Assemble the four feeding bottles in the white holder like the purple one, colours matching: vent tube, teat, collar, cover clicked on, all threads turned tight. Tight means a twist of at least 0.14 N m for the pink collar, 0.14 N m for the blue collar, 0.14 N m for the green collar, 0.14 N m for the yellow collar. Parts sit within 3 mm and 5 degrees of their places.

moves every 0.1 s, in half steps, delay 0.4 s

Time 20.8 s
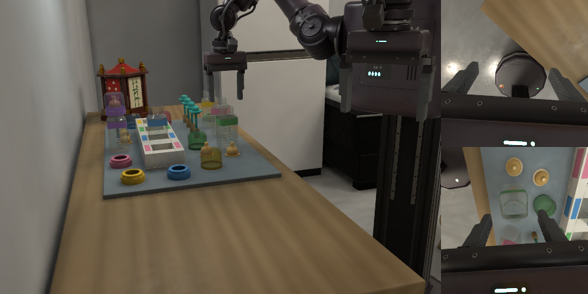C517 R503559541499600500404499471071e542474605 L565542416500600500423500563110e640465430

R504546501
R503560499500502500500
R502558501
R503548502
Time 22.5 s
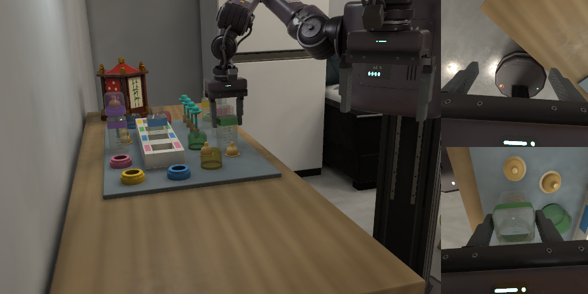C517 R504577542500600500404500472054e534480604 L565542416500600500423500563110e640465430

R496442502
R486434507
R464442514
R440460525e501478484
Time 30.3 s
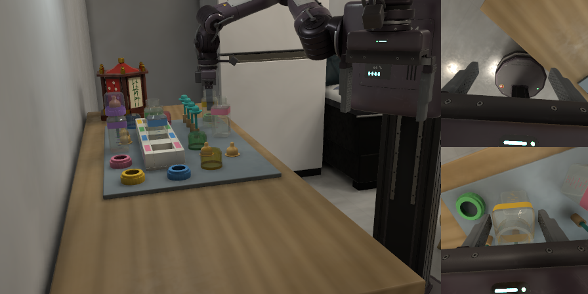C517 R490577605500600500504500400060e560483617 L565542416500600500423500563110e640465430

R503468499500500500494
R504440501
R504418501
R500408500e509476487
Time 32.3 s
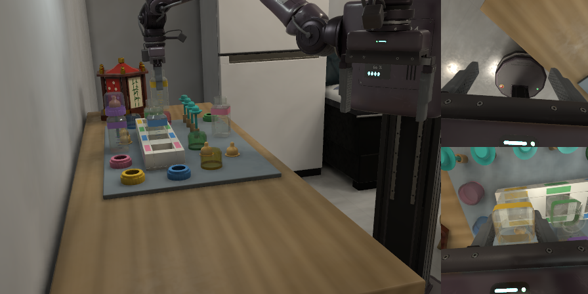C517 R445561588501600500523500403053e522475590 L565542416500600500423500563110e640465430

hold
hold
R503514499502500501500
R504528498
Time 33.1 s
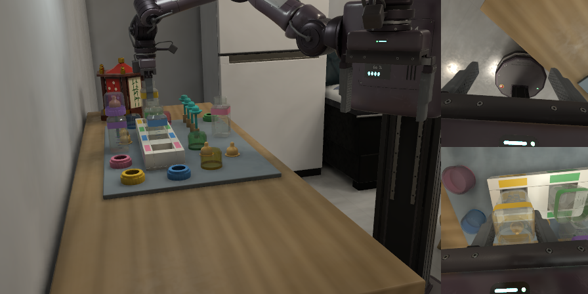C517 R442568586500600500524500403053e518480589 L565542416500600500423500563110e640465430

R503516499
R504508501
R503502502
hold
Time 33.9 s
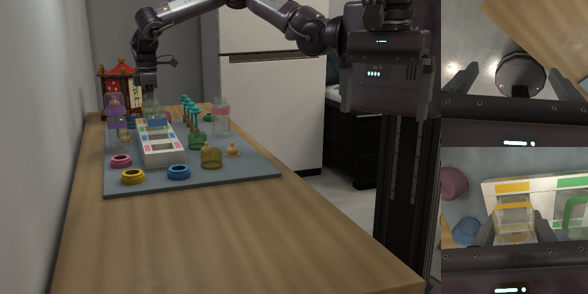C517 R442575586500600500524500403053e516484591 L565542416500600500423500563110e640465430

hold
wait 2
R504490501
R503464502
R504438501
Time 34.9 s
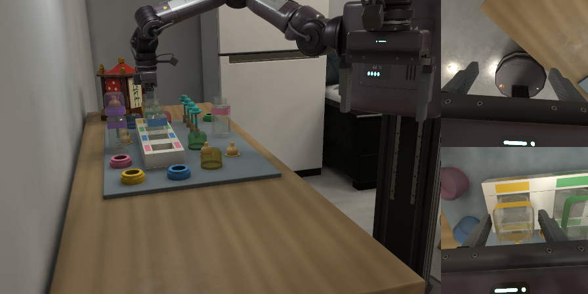C517 R442569587500600500524500403072e518480590 L565542416500600500423500563110e640465430

R554482491500510500500
R577494486500516500500e557478538
R592500482500518500500
R600502480500520500500
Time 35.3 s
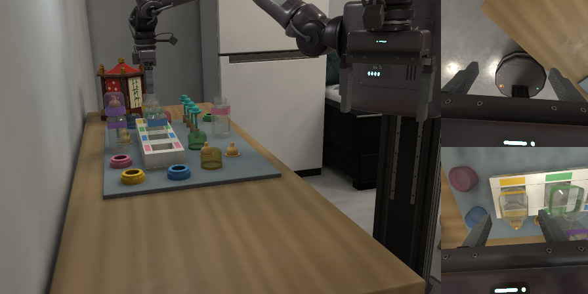C517 R445556585500600500522500403072e522474588 L565542416500600500423500563110e640465430

R600504480500520500500
R600506480501520498500
R600506480499520497500
R598506479498520499500
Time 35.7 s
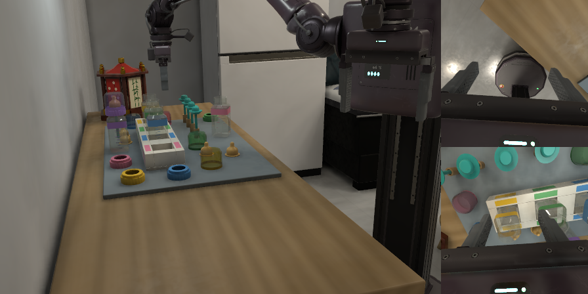C517 R464556582499600500509500400072e537471599 L565542416500600500423500563110e640465430

R594506481500520500500e559520534
R586506483501518498500e550522529
R561504488498512499500
R537502491498506499500
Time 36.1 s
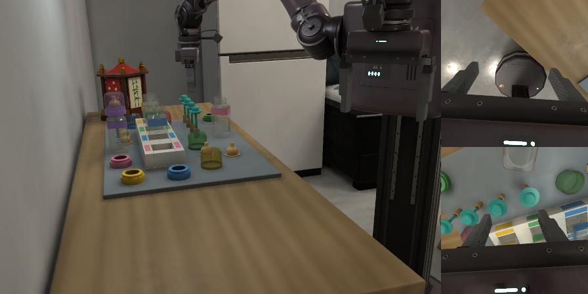C517 R485558577499600500494500400072e553472608 L565542416500600500423500563110e640465430

R519500496
R507500500501502498500
hold
R502498501500500500500
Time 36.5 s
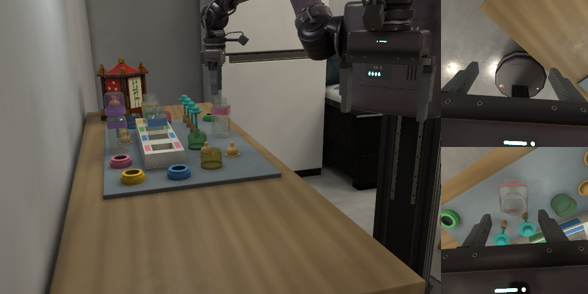C517 R499559575499600500484500401072e563476613 L565542416500600500423500563110e640465430

R502500501
R502510501499506502500
R501524503499512502500
R501544503
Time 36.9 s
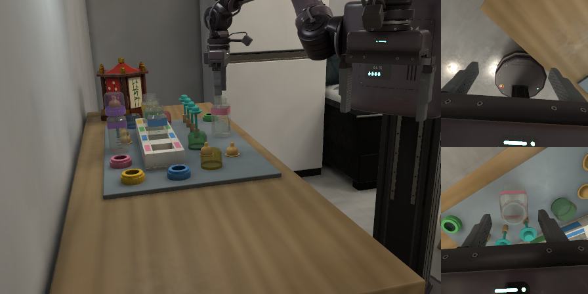C517 R500559575500600501483501402072e563476612 L565542416500600500423500563110e640465430

R502560501500502500500
R503560499
R503548499
R503532499
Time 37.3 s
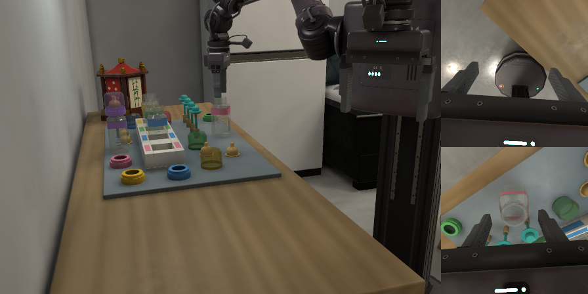C517 R500563575500600500478500403072e561478614 L565542416500600500423500563110e640465430

R503518499
R503508499
hold
hold
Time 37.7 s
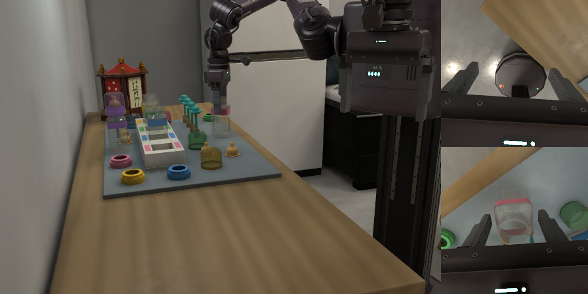C517 R499576575500600500477500403072e557481615 L565542416500600500423500563110e640465430

hold
R502498501500500500477
hold
hold
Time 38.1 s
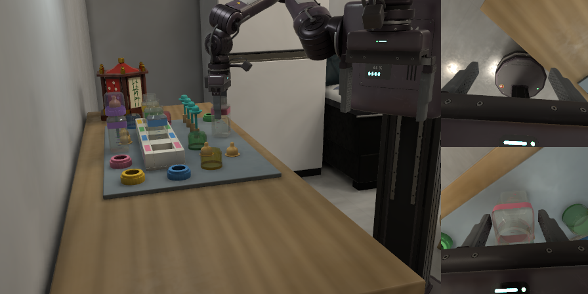C517 R499577575500600500477500403072e557481615 L565542416500600500423500563110e640465430

hold
hold
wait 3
R504484501500500500494
R504460501
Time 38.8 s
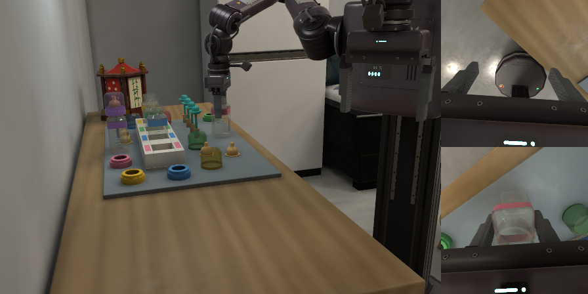C517 R499577575500600500477500403054e557481615 L565542416500600500423500563110e640465430

R503440499
R503426499
R498418496
R491418484500496500500
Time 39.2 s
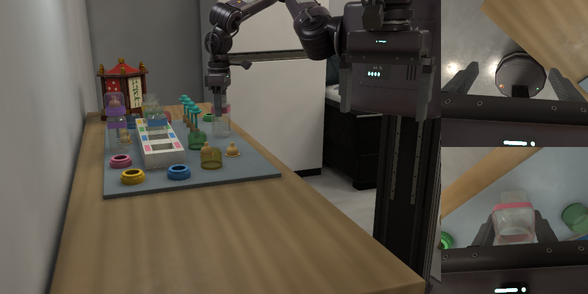C517 R500574575500600500477500403053e559480615 L565542416500600500423500563110e640465430

R480426465500492500500
R466438443500488500500
R455454427500484500500
R450466416500482500500e430460443
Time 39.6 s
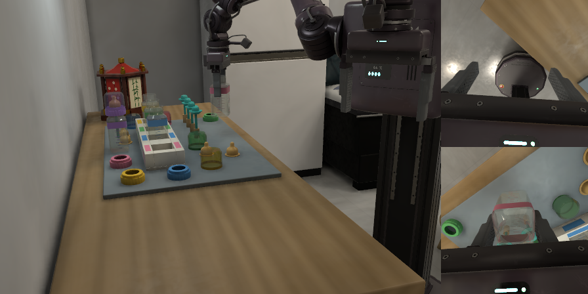C517 R499556573500600500479500402053e562475612 L565542416500600500423500563110e640465430

R448474412498480499500e434460434
R448482412499480502500e431474434
R447490414499480502500e431484434
R446498416499480502500e431490430
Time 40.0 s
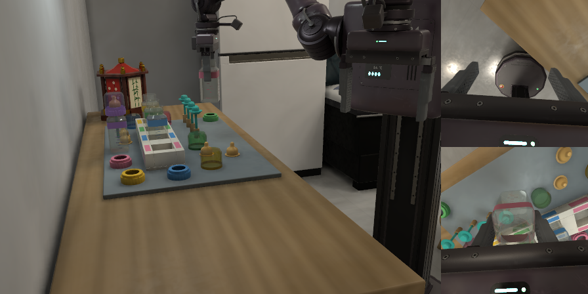C517 R489546558500600501490501401053e549468603 L565542416500600500423500563110e640465430

R447506414499480502500e430500429
R447514414499480502500e436502423
R449526418499482502500
R453540423499482502500
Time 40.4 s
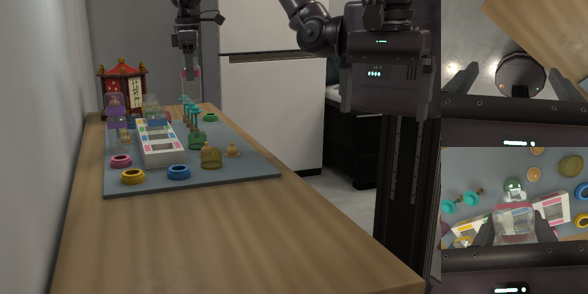C517 R477544539500600501505501400053e534463588 L565542416500600500423500563110e640465430

R460550437499486502500e444532443
R475554459499490502500e448542470
R487552479e462536484
R496544495
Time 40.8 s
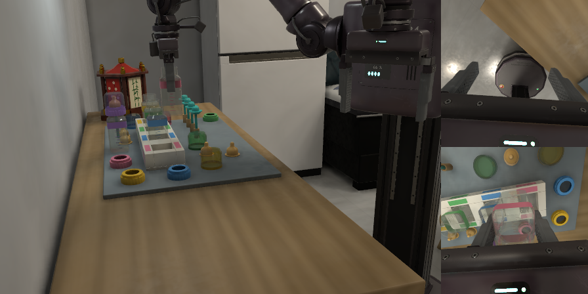C517 R465550520501600501520500402053e521465571 L565542416500600500423500563110e640465430

R503530499
hold
hold
hold
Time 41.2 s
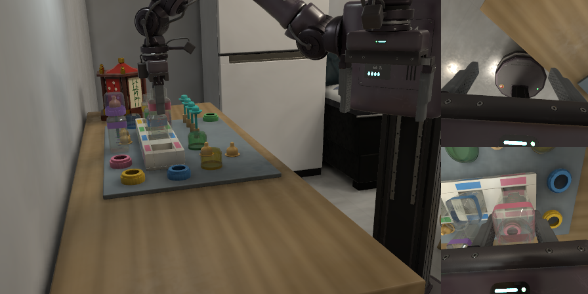C517 R461563514500600500524500403053e513472567 L565542416500600500423500563110e640465430

hold
R501514503
R501530503
R502536501
R503534499
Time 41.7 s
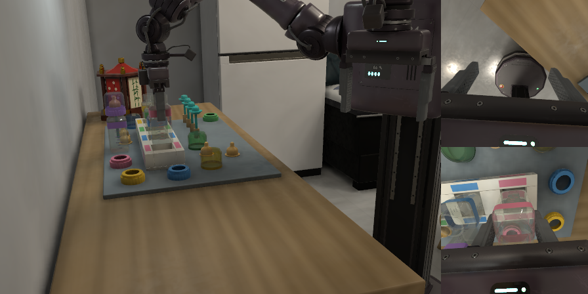C517 R461564514500600500524500403053e513473567 L565542416500600500423500563110e640465430

R502530501
R502524501
R502516501
R502510501
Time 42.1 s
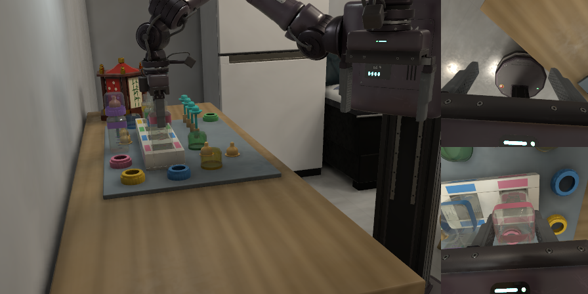C517 R461570514500600500524500403054e510476567 L565542416500600500423500563110e640465430

hold
hold
hold
R502498501500500500516
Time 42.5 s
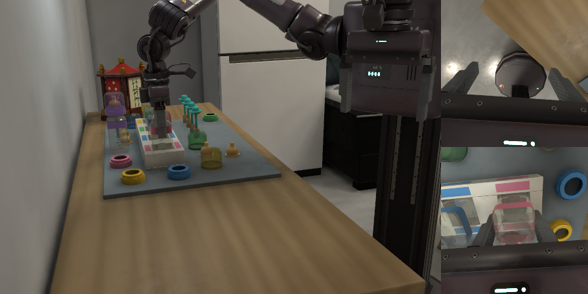C517 R461575514500600500524500403053e509478567 L565542416500600500423500563110e640465430

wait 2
R502498501501500503500
R504498501
hold
R504480501
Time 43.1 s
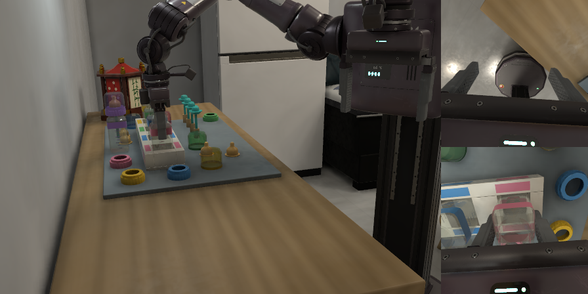C517 R461576514501600500524500403060e509478567 L565542416500600500423500563110e640465430

R502450501
R502428501
R504418501
R506428506
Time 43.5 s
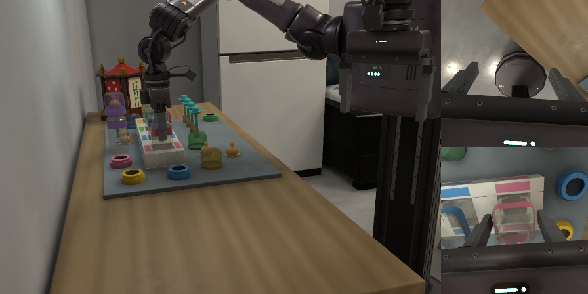C517 R461574514500600500524500403069e509477567 L565542416500600500423500563110e640465430

R507452519
R512474544
R516490573
R520498593
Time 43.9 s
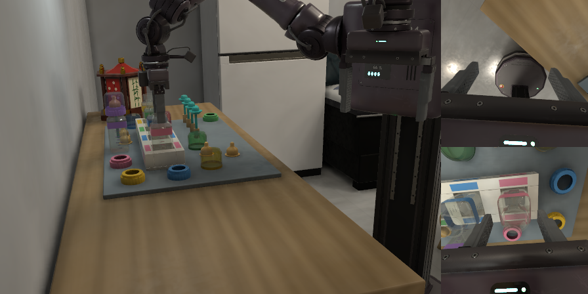C517 R461560514499600500524500403069e514471568 L565542416500600500423500563110e640465430

R523504602e533504566
R524508605e543494558
R525512606e545496554
R525514606
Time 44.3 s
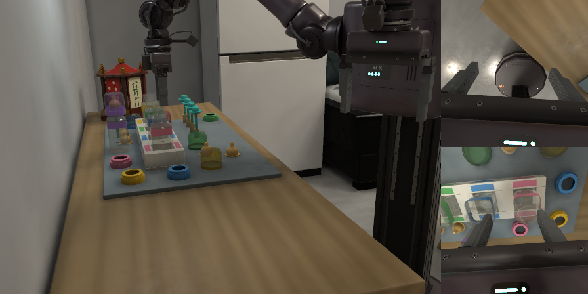C517 R463555526500600500524500403069e519471580 L565542416500600500423500563110e640465430

R524516608
R523516609e543510543
R524516608e543508536
R523514602
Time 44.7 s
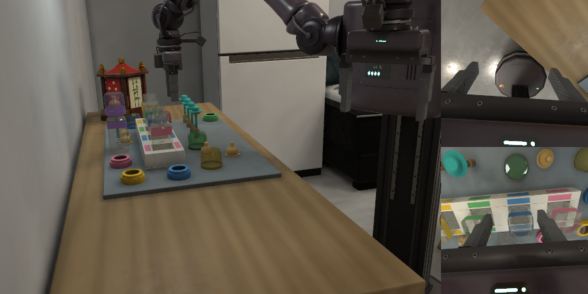C517 R468558552499600500524500403069e530471594 L565542416500600500423500563110e640465430

R522512597
R519512580
R512510554e512506511
R507506529e501510510
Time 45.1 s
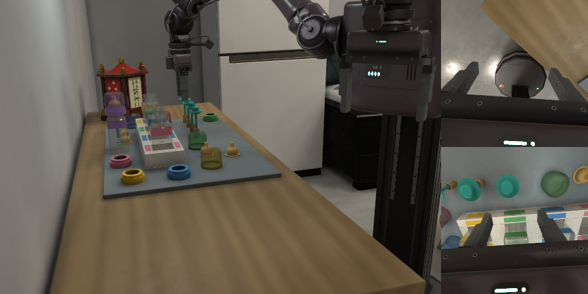C517 R472562573500600500524500403069e542472603 L565542416500600500423500563110e640465430

Re497508505
hold
hold
hold
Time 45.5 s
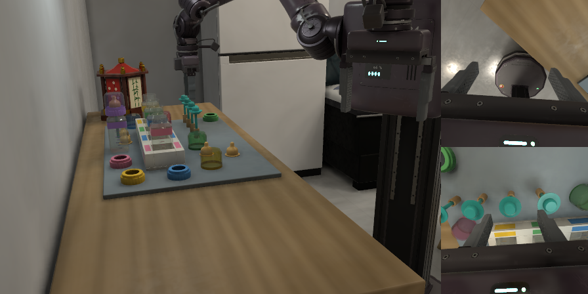C517 R475565588500600500524500403069e546472606 L565542416500600500423500563110e640465430

R503516499500500500474
R504532501
R504530501
R503518499
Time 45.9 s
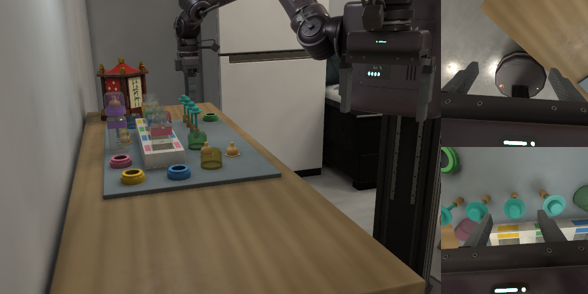C517 R476565588500600500524500403069e546473606 L565542416500600500423500563110e640465430

R503508499
hold
hold
hold
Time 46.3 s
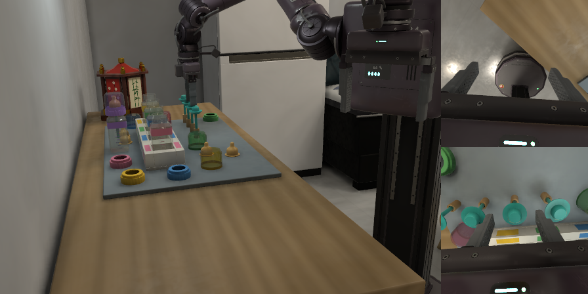C517 R476571588500600500524500403044e545475607 L565542416500600500423500563110e640465430

hold
R503498499500500500474
hold
hold
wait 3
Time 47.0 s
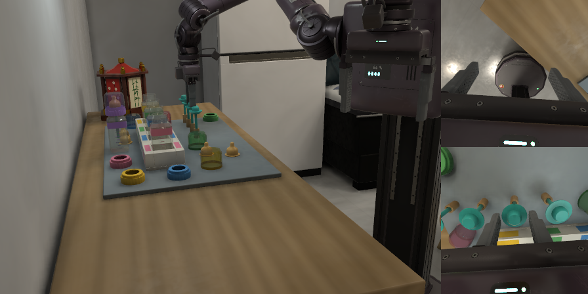C517 R476571588500600500524500403043e545475607 L565542416500600500423500563110e640465430

R502490501
R502476501500500500494
R503462502
R504450501
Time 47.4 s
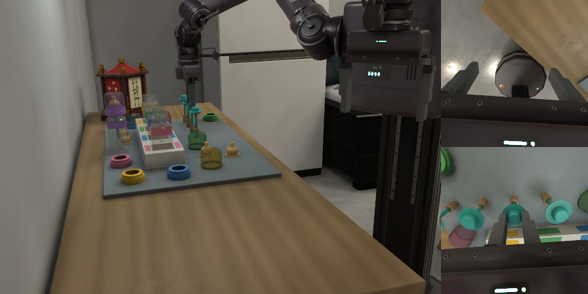C517 R476571588500600500524500403021e545475607 L565542416500600500423500563110e640465430

R499442497
R491436489
R478434478
R464434464
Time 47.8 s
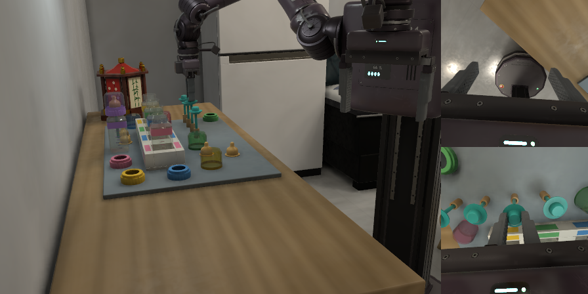C517 R476562588500600500524500403021e547472606 L565542416500600500423500563110e640465430

R455434453
R449438447
R447446446
R447452446
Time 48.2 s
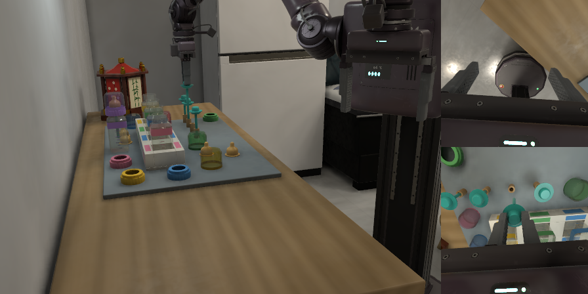C517 R471550584500600500524500403021e544467600 L565542416500600500423500563110e640465430

R450464449
R453478452
R462492460
R475498473
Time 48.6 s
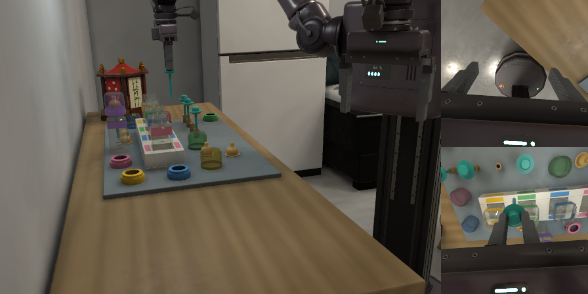C517 R458538571500600500524500403021e534463586 L565542416500600500423500563110e640465430

R489500488
R498498496
hold
hold
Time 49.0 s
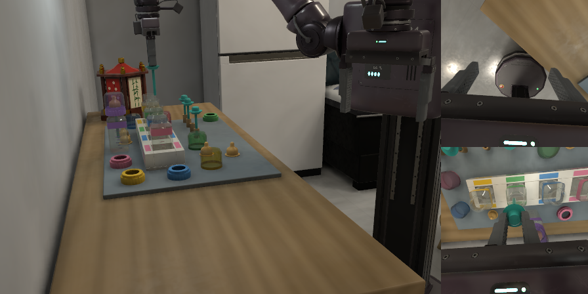C517 R449535563500600500524500403021e526463576 L565542416500600500423500563110e640465430

hold
R504516501
R504536501
R502556501
R502568501
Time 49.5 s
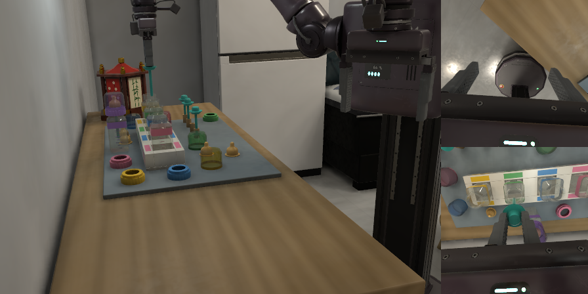C517 R449535562500600500524500403021e525463575 L565542416500600500423500563110e640465430

R503568502
R504560501
R504546498
R503530499
